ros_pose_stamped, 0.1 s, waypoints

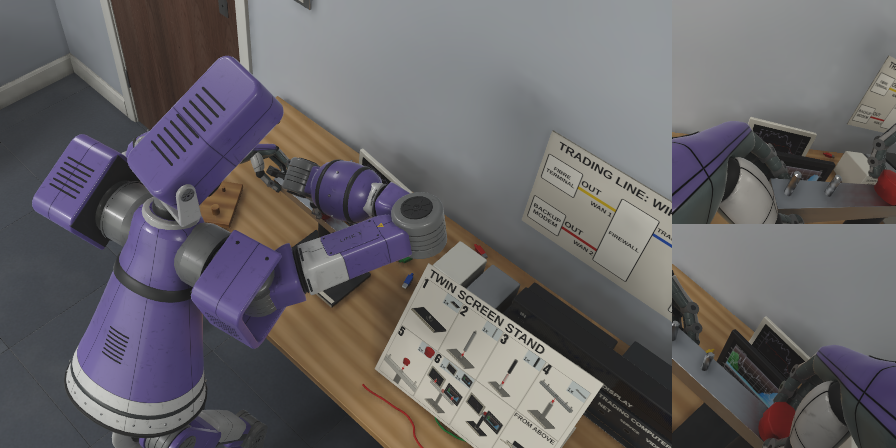R 429 -104 1018, -1 0 -100, 100 -9 -1, 32, tips 17 24 124, 24 71 125, 6 71 125, -10 43 56. L 466 41 986, -18 -80 -58, -98 22 -1, 28, tips 15 -25 124, 21 -68 125, 4 -68 125, -12 -63 122. Base. Camera -533 -695 2320, 55 32 -77, 54 -84 3
right_pose: {position: {x: 0.4294, y: -0.1044, z: 1.0178}, orientation: {x: -0.739, y: -0.673, z: 0.005, w: 0.004}}
right_gripper: {position: 0.0318}
right_thumb: {thumb_x: 0.0171, thumb_y: 0.0242, thumb_z: 0.1243}
right_index: {index_x: 0.0243, index_y: 0.0715, index_z: 0.1252}
right_middle: {middle_x: 0.0060, middle_y: 0.0705, middle_z: 0.1250}
right_ring: {ring_x: -0.0099, ring_y: 0.0431, ring_z: 0.0557}
left_pose: {position: {x: 0.4661, y: 0.0408, z: 0.9865}, orientation: {x: 0.554, y: -0.694, z: 0.290, w: 0.358}}
left_gripper: {position: 0.0278}
left_thumb: {thumb_x: 0.0153, thumb_y: -0.0251, thumb_z: 0.1241}
left_index: {index_x: 0.0207, index_y: -0.0679, index_z: 0.1251}
left_middle: {middle_x: 0.0043, middle_y: -0.0679, middle_z: 0.1251}
left_ring: {ring_x: -0.0123, ring_y: -0.0626, ring_z: 0.1215}
base: {forward: 0.0000, left: 0.0000, turn_left: 0.000}

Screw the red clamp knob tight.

right_pose: {position: {x: 0.4293, y: -0.1036, z: 1.0157}, orientation: {x: -0.963, y: -0.270, z: 0.002, w: 0.001}}
right_gripper: {position: 0.0175}
right_thumb: {thumb_x: 0.0174, thumb_y: 0.0300, thumb_z: 0.1233}
right_index: {index_x: 0.0232, index_y: 0.0671, index_z: 0.1241}
right_middle: {middle_x: 0.0060, middle_y: 0.0662, middle_z: 0.1237}
right_ring: {ring_x: -0.0099, ring_y: 0.0431, ring_z: 0.0565}
left_pose: {position: {x: 0.4649, y: 0.0408, z: 0.9832}, orientation: {x: 0.555, y: -0.695, z: 0.285, w: 0.358}}
left_gripper: {position: 0.0134}
left_thumb: {thumb_x: 0.0162, thumb_y: -0.0340, thumb_z: 0.1222}
left_index: {index_x: 0.0208, index_y: -0.0634, index_z: 0.1240}
left_middle: {middle_x: 0.0035, middle_y: -0.0640, middle_z: 0.1242}
left_ring: {ring_x: -0.0123, ring_y: -0.0635, ring_z: 0.1216}
base: {forward: 0.0004, left: -0.0004, turn_left: 0.000}
